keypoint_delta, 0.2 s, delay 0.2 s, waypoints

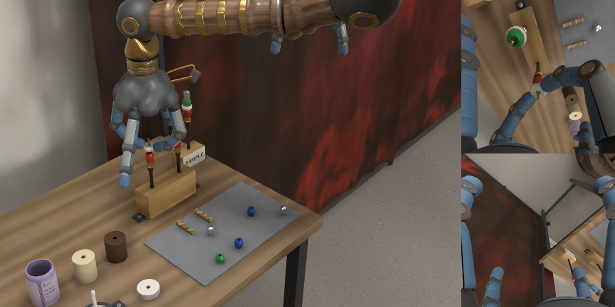R 186 574 1402, 0 100 0, -73 0 -68, 195, tips 0 -110 179, 109 0 179, 0 109 179, -109 0 179. L -165 695 1077, 0 100 0, 96 0 -27, 18, tips 0 18 162, 123 0 175, 0 -19 162, -129 0 171. Camera 852, 0 55 84, 100 0 0

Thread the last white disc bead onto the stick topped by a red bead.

R500500500500500501500500501 L500507500485500504513500497t500496497i506500496m500506496r500500500
